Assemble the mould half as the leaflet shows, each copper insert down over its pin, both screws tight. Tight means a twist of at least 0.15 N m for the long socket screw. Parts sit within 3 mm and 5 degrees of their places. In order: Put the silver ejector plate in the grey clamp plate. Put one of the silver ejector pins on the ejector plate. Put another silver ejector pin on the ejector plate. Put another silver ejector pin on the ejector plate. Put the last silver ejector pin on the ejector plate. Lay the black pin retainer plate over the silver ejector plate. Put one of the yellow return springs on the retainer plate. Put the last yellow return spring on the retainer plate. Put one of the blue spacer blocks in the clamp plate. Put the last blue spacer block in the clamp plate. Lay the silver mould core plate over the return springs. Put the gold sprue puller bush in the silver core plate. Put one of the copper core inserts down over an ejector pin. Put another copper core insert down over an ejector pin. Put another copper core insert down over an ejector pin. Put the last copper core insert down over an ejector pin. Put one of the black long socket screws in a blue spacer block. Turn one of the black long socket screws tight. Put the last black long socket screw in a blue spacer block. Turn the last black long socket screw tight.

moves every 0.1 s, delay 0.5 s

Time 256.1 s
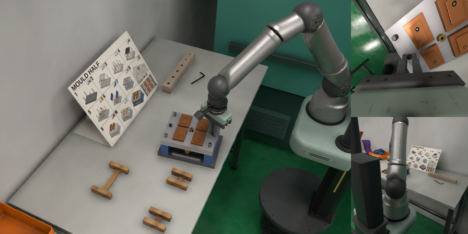C546 R534757472500600500437500578012e605655508

R499500500500552500500
R499500501500552500500
R499500501500552500500
R499500501500552500500
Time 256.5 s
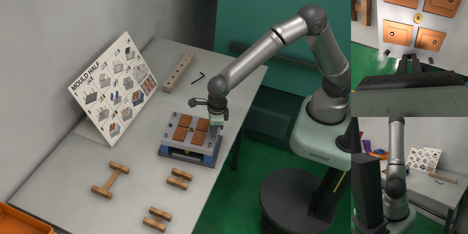C546 R534757472500600500522500598012e607654501

R499500501500553500500
R499500501500553500500
R499500501500552500500
R499500501500552500500
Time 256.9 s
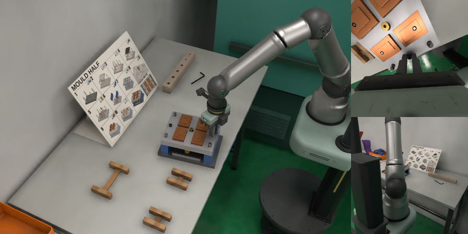C546 R534757472500600500585500552012e609654497

R499500501501552500500
R500500501501540500500
R500499501500519500500
hold
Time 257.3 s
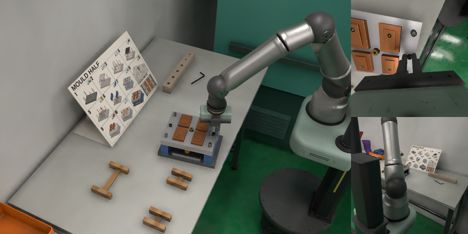C546 R534757472500600499597500475012e611655492

hold
R500499501500499500510
R500499501500500500509
R500500500500496500500
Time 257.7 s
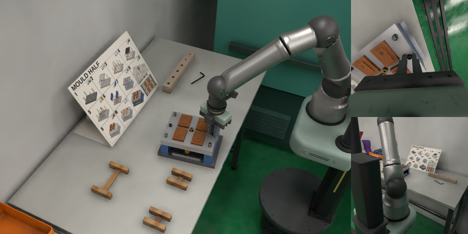C546 R534757472500600499568500427012e612655488

R500501499501477500500
R500501500501458500500
R500500500500450500500
R500500500500448500500
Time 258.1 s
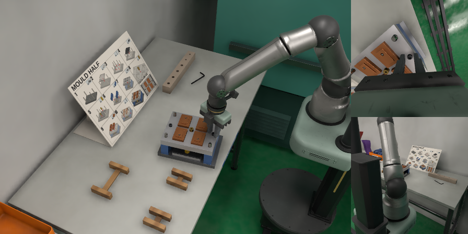C546 R533757473500600499568500427022e612655488

R500500500500448500500
R500500500500448500500
R500500500500448500500
R500500500500448500500
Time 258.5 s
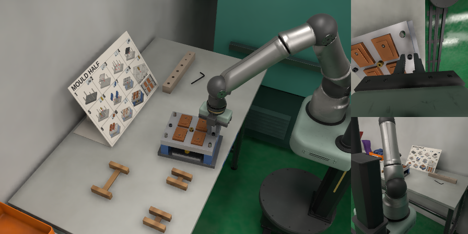C546 R533757472500600500596500471021e611655491

R500500500500447500500
R500499500500448500500
R500500500500448500500
R500500500500448500500
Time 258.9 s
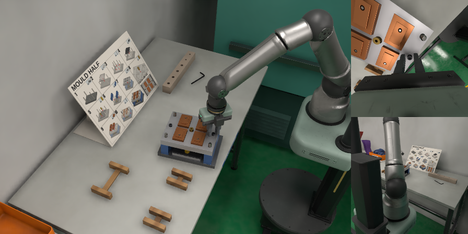C546 R534757472500600500592500540021e609654495

R500500500500448500500
R500500500500448501500
R500500500500448501500
R500500500501448500500
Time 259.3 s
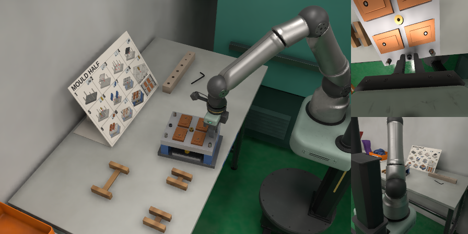C546 R534757472500600500535500594021e608654501

R500500500501448500500
R500500500500448500500
R500501500500448500500e496503509
R500501500500448500500
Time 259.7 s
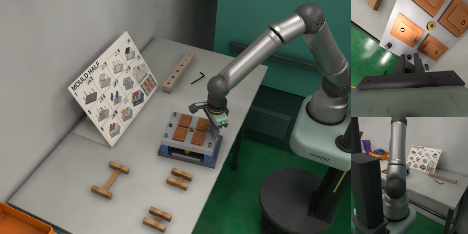C546 R534757472499600499449500586021e605655507

R501500499500448500500
R500499501501448500500
R500500500501448500500
R500501500500448500500
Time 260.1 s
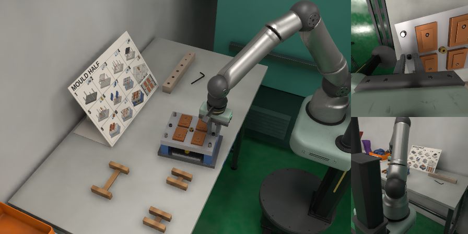C546 R533757473500600500405500532021e604655511

R500500500500448500500
R500500500500448500500
R500500500500448500500
R500500501500451500500
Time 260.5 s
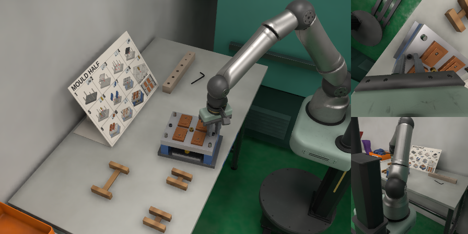C546 R534757472500600500411500455021e602657516

R500500500500470500500
R499500500500490500500
hold
R500501500499500500479
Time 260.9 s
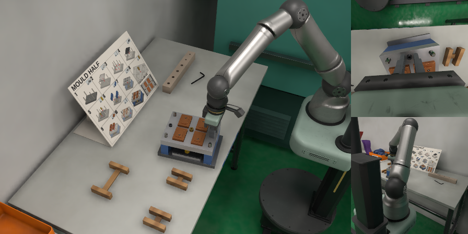C546 R534757472500600500470500405021e599659522

hold
hold
hold
R500500500500504500500
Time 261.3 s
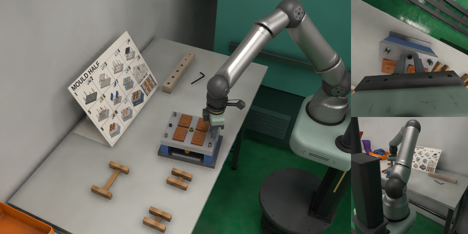C546 R533757472500600500507500400021e596661526

R500500500500523500500
R500500500500542500500
R500500500500550500500
R500500500500552500500
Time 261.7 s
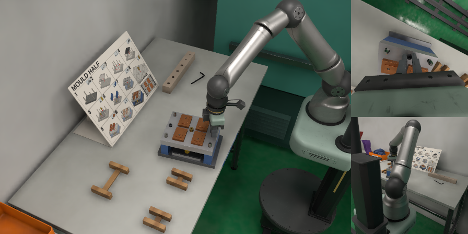C546 R533757472500600499507499400012e597661526

R500500500500552500500
R500500500500552500500
R500500500500552500500
R500500500500552500500
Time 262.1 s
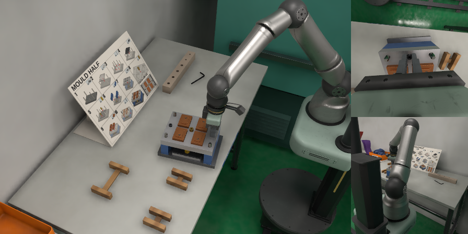C546 R533757472500600499464499407012e598660523

R500500499500552500500
R499500499500552500500
R499500499499552500500
R499500500499552500500
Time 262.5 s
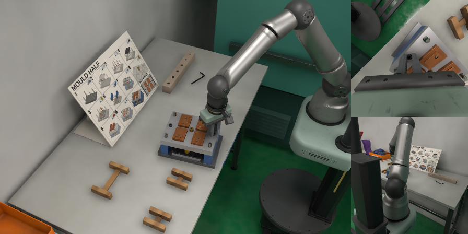C546 R534757473500600500408500461012e601657517

R499499500499552500500
R499499500500552500500
R499499500500552500500
R498499500499552500500
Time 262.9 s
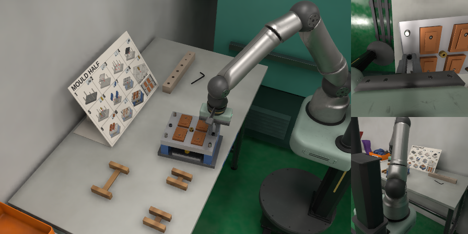C546 R534757473500600500412500548012e604655510

R498499500499552500500
R498499500500552500500
R498499500500552501500
R498499501500552501500
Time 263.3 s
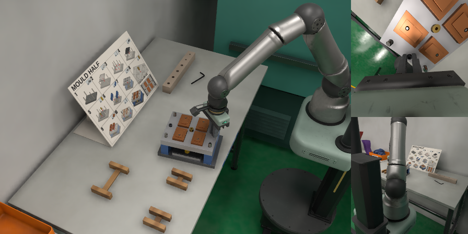C546 R534757472500600500463500593012e606655506

R498499501500552500500
R499499501500553500500
R499499501500552500500
R499499501500552500500
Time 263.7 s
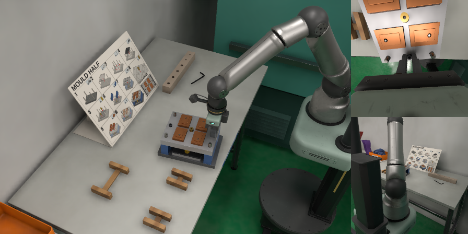C546 R534757472501600500541500591012e607655501

R499499501500552500500
R499499501500552500500
R499499501501552500500
R499499501501549500500
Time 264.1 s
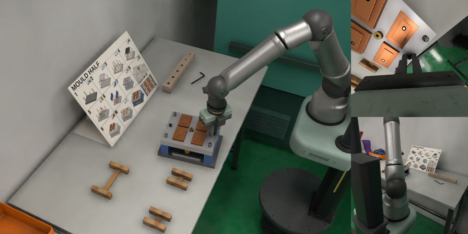C546 R534758472500600499597500525012e610655495

R500499501500530500500
R500499501500510500500
hold
hold
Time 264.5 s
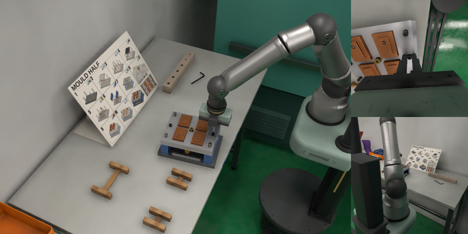C546 R534758472500600499590500457012e611655491

R500499501500500500510
R500499501500500500509
hold
hold
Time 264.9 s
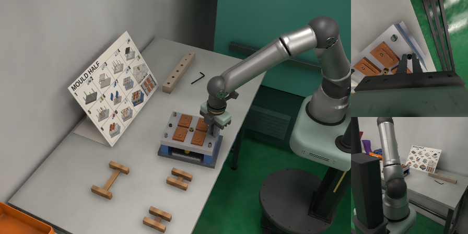C546 R534758472500600500568500427012e612656488

R500501499500496500500
R500501500500477500500
R500500500501458500500
R500499500500450500500
R500500500500448500500
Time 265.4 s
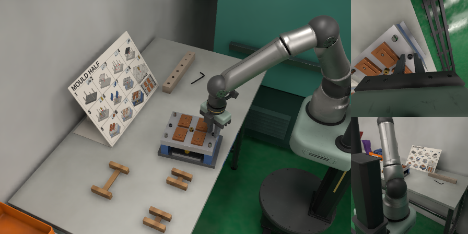C546 R533757473500600499568500427021e612656488

R500500501500448500500
R500500500500448500500
R500500500500448501500
R500500500500448501500
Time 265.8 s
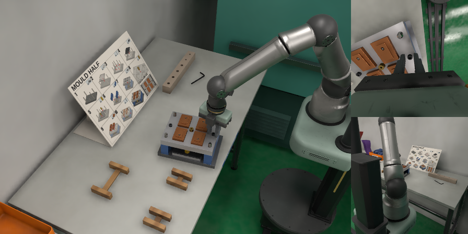C546 R533757472500600500592500462021e611655491

R500500500500448500500
R500500500501448500500
R500500500501448500500
R500500499500448500500
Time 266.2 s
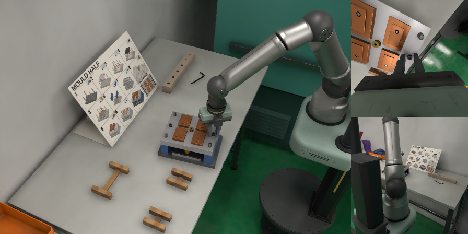C546 R533757473500600500595500530021e609655495

R500500500500447500500
R500500500500448500500
R500500500500448500500
R500500500501448500500
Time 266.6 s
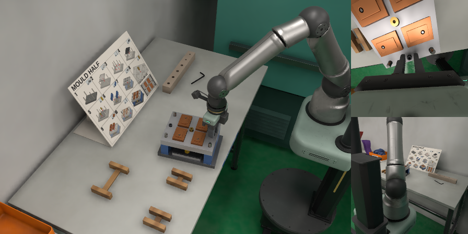C546 R533757473499600500545500590021e608654501

R500500500501448500500
R500500500500448500500e496502509
R500500501500448500500
R501500500500448500500
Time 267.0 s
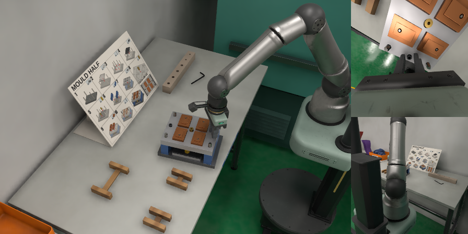C546 R534757472500600500466500594021e606655506

R500501500500448500500
R499500500500448500500
R500500500500448501500
R500500500500448501500
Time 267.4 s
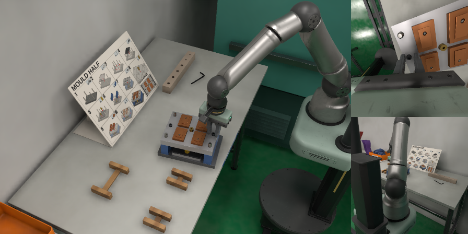C546 R533757473500600500409500542021e604656510

R500500500501448500500
R500500500501448500500
R500500500500448500500
R500500500500451500500
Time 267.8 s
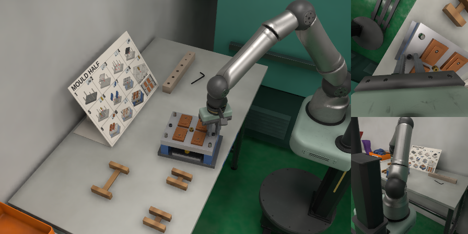C546 R533757472500600500411500455021e601657518

R500501500500470500500
R500500500500490500500
hold
R500500500500500500479
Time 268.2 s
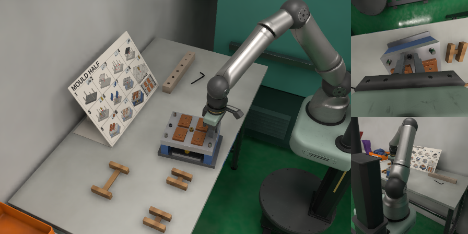C546 R533757472500600500470500405021e598660524

hold
hold
hold
R500500500500504500500
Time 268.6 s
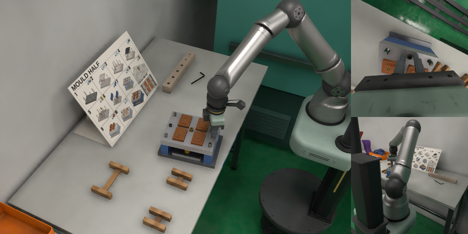C546 R534757472500600500507500400021e597661526

R500500500500523500500
R500500500500542500500
R500500500500550500500
R500500500500552500500
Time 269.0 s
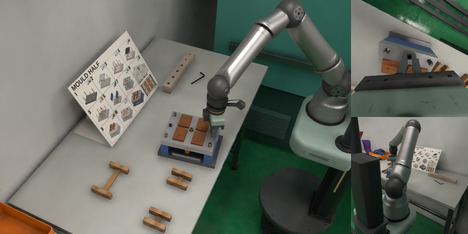C546 R534757472500600500507500400011e597661526

R500500500500552500500
R500500500500552500500
R500500500500552500500
R500500500500552500500
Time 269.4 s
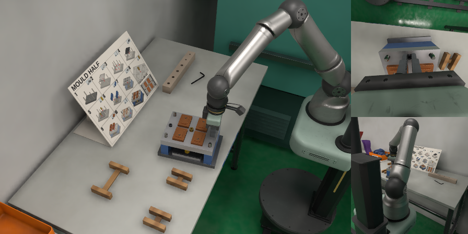C546 R534757472500600500464500407011e598660523

R499500500500552500500
R499500500500552500500
R499500500500552500500
R499500500500552500500
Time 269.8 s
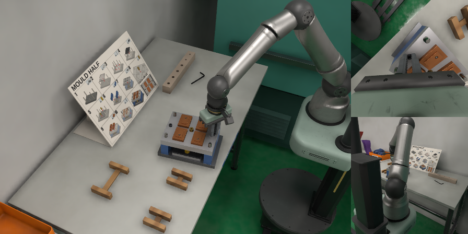C546 R534757473500600500405500470011e602657515

R499500500500552500500
R499500500500552500500
R499500500500552500500
R499500500500552500500
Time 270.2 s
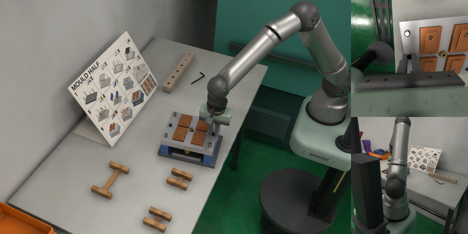C546 R534757473500600500408500538011e603656511

R499500500500552501500
R499500500500552501500
R499500500500552500500
R499500500499552500500
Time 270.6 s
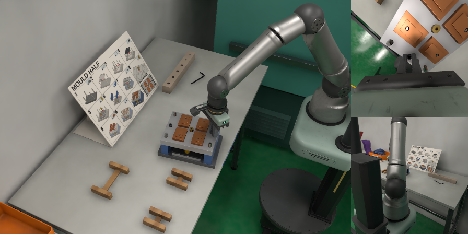C546 R534757472500600500463500593011e606655506

R499500501500552500500
R499500501500552500500
R499500501500552500500
R499500501500553500500
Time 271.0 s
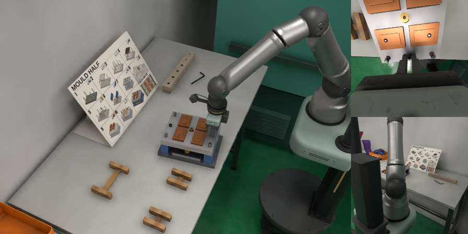C546 R534757472500600500541500591011e608654501

R499500501500553500500
R499500501500552500500
R499500501500552500500
R499500501500548500500
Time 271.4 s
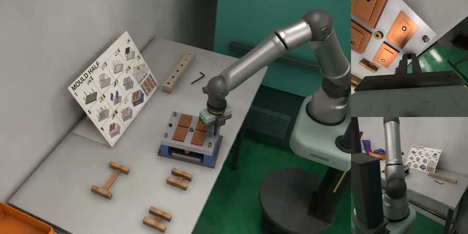C546 R534758472500600500594500534011e609655496

R500500501501530500500
R500500501501510500500
hold
R500500501500500500500
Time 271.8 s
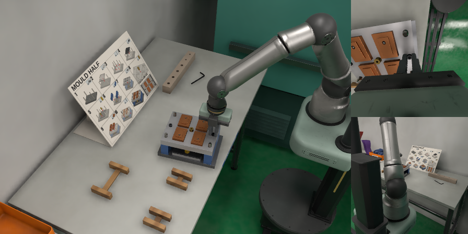C546 R534758472500600499590500456011e611655491

hold
R500500501500500500510
hold
hold
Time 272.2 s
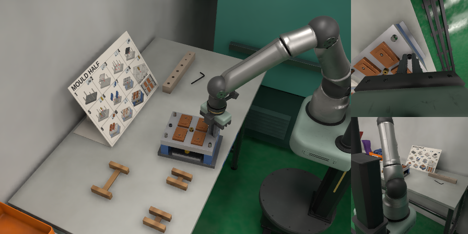C546 R534758472500600500568500427011e612656488

hold
R500500499500496500500
R500500499500478500500
R500500500500458500500
R500500501500449500500
R500500500500448500500
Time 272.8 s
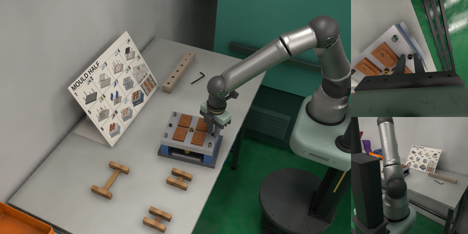C546 R533758473500600500568500427021e612656488

R500500500500448500500
R500500500500448501500
R500500500500448501500
R500499500501448500500
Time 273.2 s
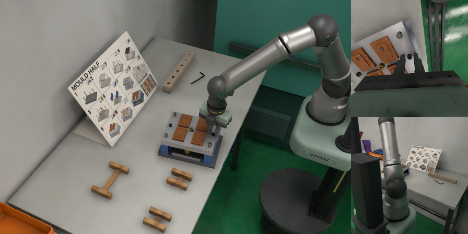C546 R534758472500600500588500453021e611655490

R499500500501448500500
R500500500500448500500
R500500500500448500500
R500500500500448500500
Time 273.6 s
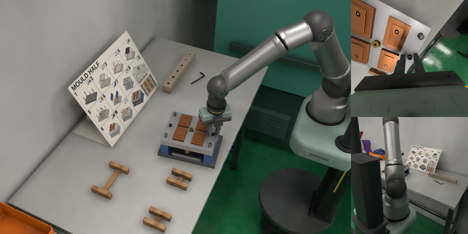C546 R534758472499600499592501540021e609654497

R500500500500448500500
R500500500500448500500
R500500500501448500500
R500500500501448500500
